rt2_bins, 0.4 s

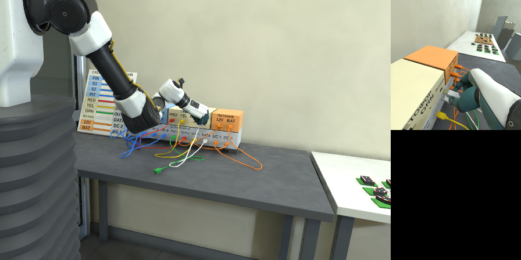R 506 -570 149, 51 -23 -83, -31 -95 7, 4, tips 17 34 124, 16 59 126, 7 45 62, -10 43 56, -22 42 51. Base. Camera -703 -420 395, 97 -10 -23, -9 -99 6

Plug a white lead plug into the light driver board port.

0 128 128 128 128 128 128 255 128 128 128 128 128 128 128 128 128 128 128 128 128 128 128 128 128 128
